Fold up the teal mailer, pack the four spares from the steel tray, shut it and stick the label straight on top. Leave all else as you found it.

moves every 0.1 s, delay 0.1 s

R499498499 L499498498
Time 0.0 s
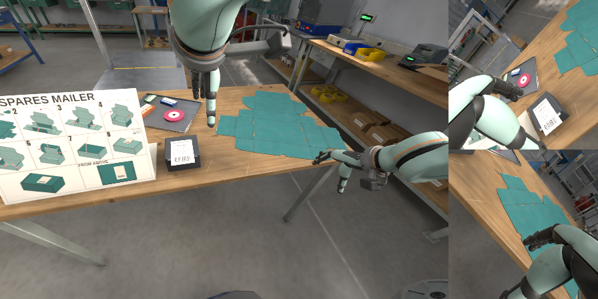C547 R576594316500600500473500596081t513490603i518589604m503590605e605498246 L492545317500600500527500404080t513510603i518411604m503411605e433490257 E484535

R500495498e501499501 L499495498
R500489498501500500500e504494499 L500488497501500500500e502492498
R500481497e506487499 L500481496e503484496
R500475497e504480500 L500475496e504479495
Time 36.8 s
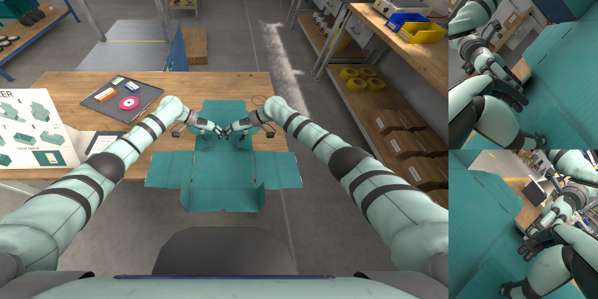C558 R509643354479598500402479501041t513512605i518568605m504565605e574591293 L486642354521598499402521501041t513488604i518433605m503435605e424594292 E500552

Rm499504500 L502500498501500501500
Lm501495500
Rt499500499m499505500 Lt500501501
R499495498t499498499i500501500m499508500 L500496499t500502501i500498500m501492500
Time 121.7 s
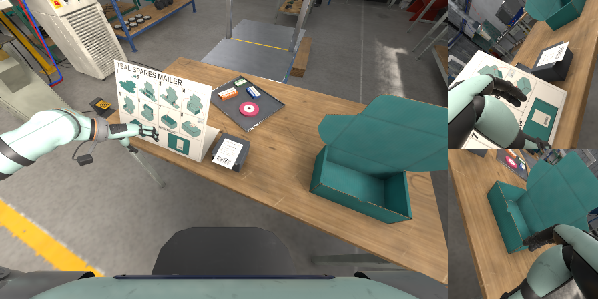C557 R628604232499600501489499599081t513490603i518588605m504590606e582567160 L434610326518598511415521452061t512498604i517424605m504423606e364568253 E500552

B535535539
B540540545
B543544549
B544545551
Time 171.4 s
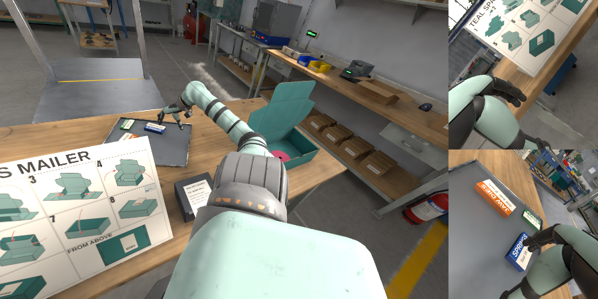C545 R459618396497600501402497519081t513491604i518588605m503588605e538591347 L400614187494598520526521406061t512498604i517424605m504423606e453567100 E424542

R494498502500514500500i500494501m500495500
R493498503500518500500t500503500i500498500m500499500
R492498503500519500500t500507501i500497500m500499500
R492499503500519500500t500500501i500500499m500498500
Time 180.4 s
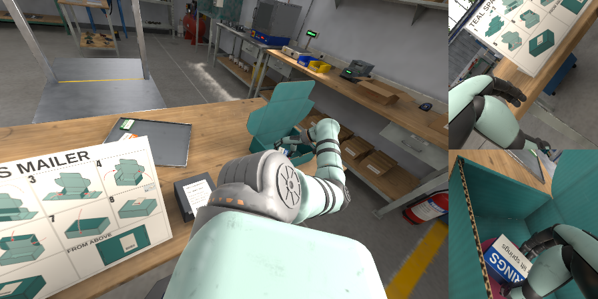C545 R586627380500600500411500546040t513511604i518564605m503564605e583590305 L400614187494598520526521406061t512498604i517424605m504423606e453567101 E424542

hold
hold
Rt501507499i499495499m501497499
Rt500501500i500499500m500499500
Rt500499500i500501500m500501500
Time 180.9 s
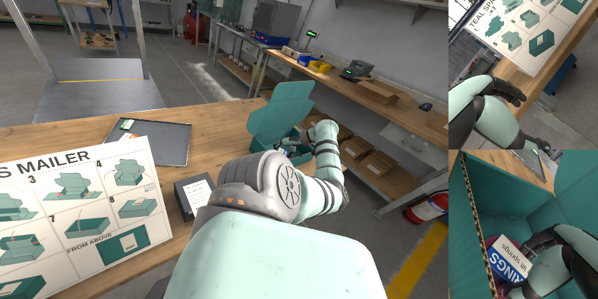C545 R586627380500600500411500546041t513510604i518564605m504564605e583590305 L400614187494598520526521406061t512498604i517424605m504423606e453567101 E424542

Rt500499500i500502500m500502500
Rt500499500i500502500m500503500
Rt500498500i500503500m500503500
Rt500493500i500509500m500509500
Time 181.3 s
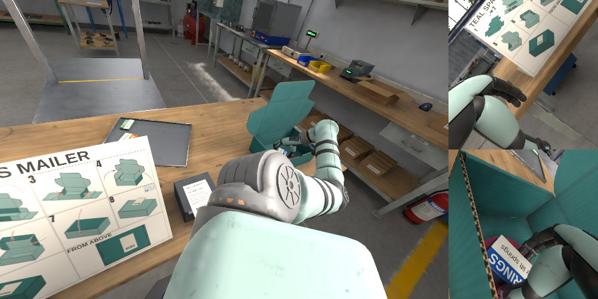C545 R586627380500600500411500546046t513508604i518567605m503567605e583590305 L400614187494598520526521406061t512498604i517424605m504423606e453567101 E424542

Rt500488500i500514500m500514500
Rt500486500i500516500m500516500
hold
hold
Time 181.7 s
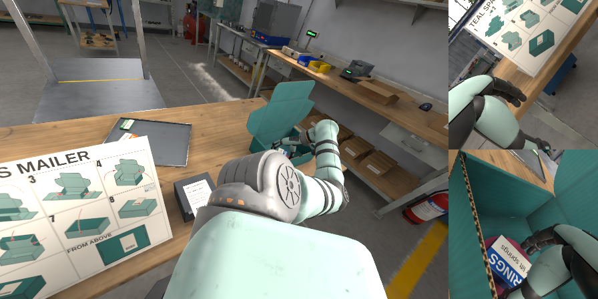C545 R586627380500600500411500546078t513494604i518584605m503584605e583590305 L400614187494598520526521406061t512498604i517424605m504423606e453567101 E424542

hold
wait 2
R500493500
R500484500
R499471499500499500500
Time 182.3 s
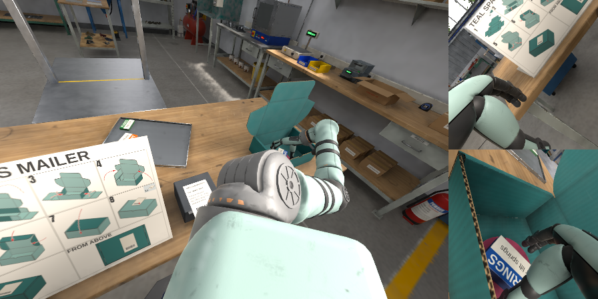C545 R586625380500600500411500546080t513493604i518585605m503585605e584588305 L400614187494598520526521406061t512498604i517424605m504423606e453567101 E424542

R497458498500496501500e510479502
R488454495500494501500
R474460491500493500500
R461473487500493500500
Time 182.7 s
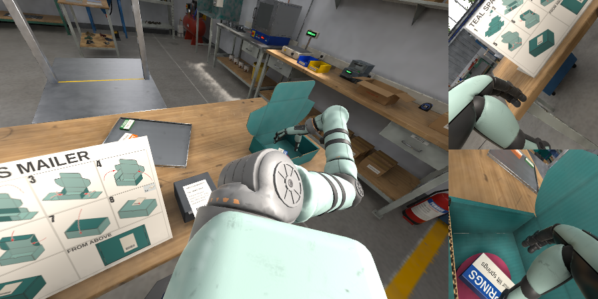C545 R582608379500600501409500541080t513493604i518585605m503585605e588579303 L400614187494598520526521406061t512498604i517424605m504423606e453567101 E424542

R454486484500493501500
R452494480499494501500e500508488
R453500477499494501500e498512488
R453504478499493502500e496515490
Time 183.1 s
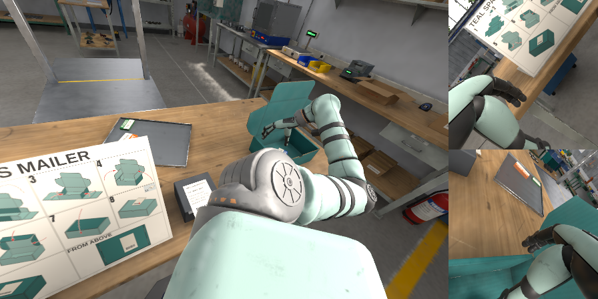C545 R562603371501600501405501531080t513493604i518585605m503585605e589582297 L400614187494598520526521406061t512498604i517424605m504423606e453568101 E424542

R451507481499493502500
R449509487500494501500
R449512493500494501500
R449514499499494501500e485518519
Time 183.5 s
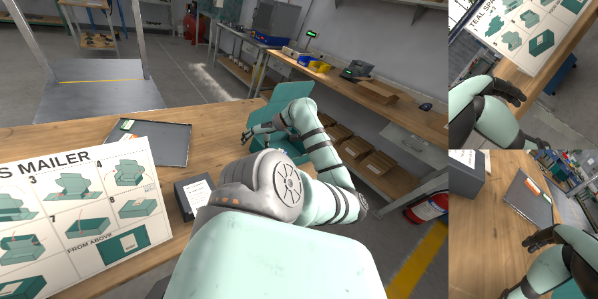C545 R540607364501600501402501522080t513493604i518585605m503585605e585588299 L400615187494598520526521406061t512498604i517424605m504423606e453568101 E424542

R449515503499494501500e481520524
R450512506500495501500e479517527
R449508507499497501500e479512530
R449503507498498501500e478508532
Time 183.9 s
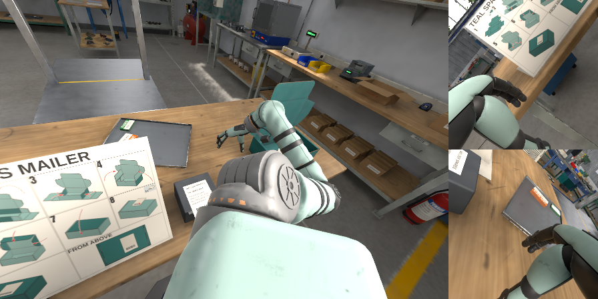C545 R517613366500600499401500514080t513493604i518585605m503585605e577595311 L400615187494598520526521406061t512498604i517424605m504423606e453568101 E424542

R449501506498499501500e475506533
R448500506497500501500e473505533
R448499506497500501500e470504533
R448499506498500502500e468502531
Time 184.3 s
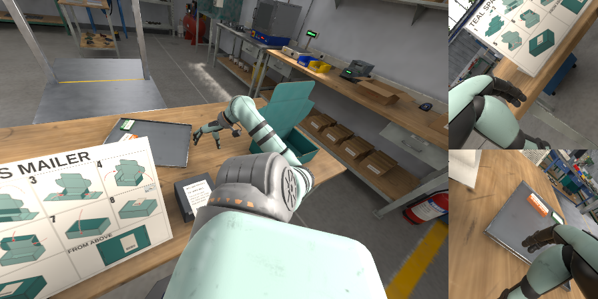C545 R494614369500600494401501513080t513493604i518585605m503585605e565596327 L400615187494598520526521406061t512498604i517424605m504423606e453568101 E424542

R448499506498500502500e465502529
R448499506497500501500e462502527
R448500506497500501500e460501525
R448500506498500502500e458500522
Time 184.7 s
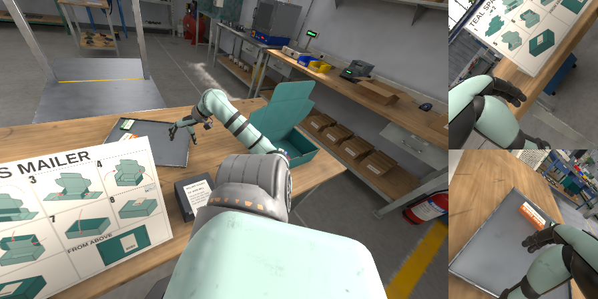C545 R471615372500599490401501512080t513493604i518585605m503585605e549596339 L400614187494598520526521406061t512498604i517424605m504423606e453567101 E424542

R448500506498500502500e456500519
R448500506498500501500e454500516
R448500506498500501500e452499513
R448500506498500502500e450499509
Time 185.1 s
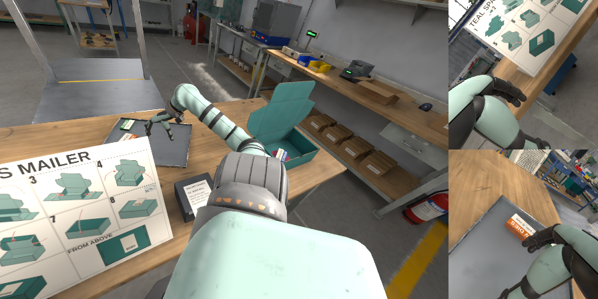C545 R448616374499599485401501512080t513493604i518585605m503585605e529595347 L400614187494598520526521406061t512498604i517424605m504423606e453567100 E424542

R448501506497500502500e448499505
R448503507497500501500e446498502
R448505508498500501500e445495498
R461503505e458495496
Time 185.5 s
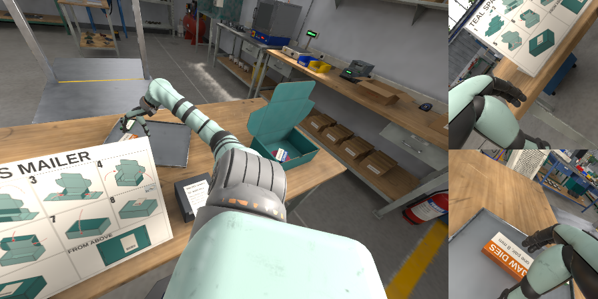C545 R425617378499598480401501511080t513493604i518585605m503585605e505593349 L400614187494598520526521406061t512498604i517424605m504423606e453567100 E424542

R482500501
hold
R502499500500500501500
R501499500
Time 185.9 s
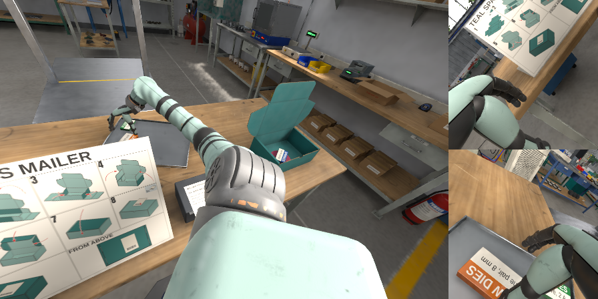C545 R417618379498598480401500511080t513493604i518585605m503585605e501593348 L400615187494598520526521406061t512498604i517424605m504423606e454567100 E424542

hold
R500502498500501500500t500506500i500495500m500495500
R501507496499502500500
R501510495499502501500t500505500i500495500m500495500
